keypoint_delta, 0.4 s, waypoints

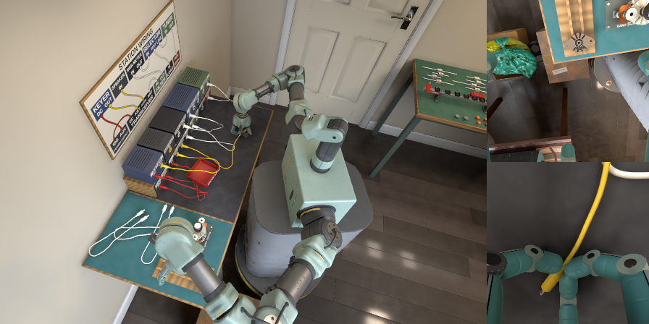R 49 1190 983, 0 100 0, -80 0 60, 3, tips 0 -14 132, 4 3 131, -9 6 131. L -120 880 221, 0 100 0, -6 0 100, 142, tips 0 82 147, 71 -41 147, -71 -41 147. Base. Camera 1190, 4 83 56, 100 -5 0

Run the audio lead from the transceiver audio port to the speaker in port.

R500469500496499502504499497t500504499i497497498m502498499 L500500500500500500500500500 B500500500
